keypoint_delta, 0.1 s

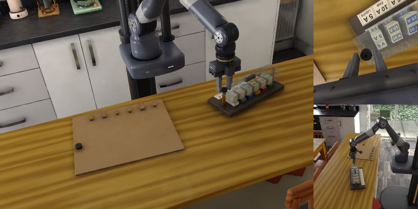R 199 712 1069, 0 100 -1, 93 0 36, 31. Base. Camera 823, -5 58 81, 100 9 0

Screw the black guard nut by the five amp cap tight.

R500501500500499499500499500 B500500500
